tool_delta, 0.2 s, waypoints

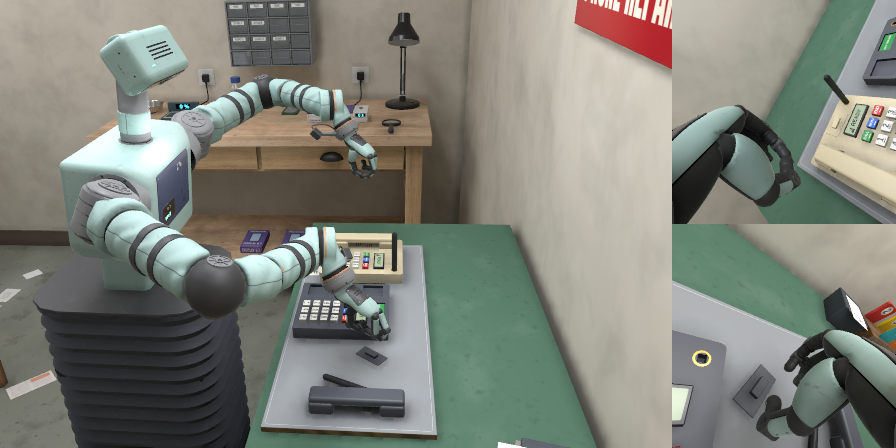R 36 697 943, 1 100 2, 77 1 -63, 20, tips 14 17 91, 14 62 92, 5 37 62. L 52 542 1396, 0 100 0, -86 0 51, 0, tips 14 -34 90, 16 -43 91, 6 -37 57. Base. Camera 756, -1 43 90, 100 3 0

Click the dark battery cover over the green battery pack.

R493505517500497505499t500501500i500499500m500500499 Lt500499499i501502499m500500500 B500500500
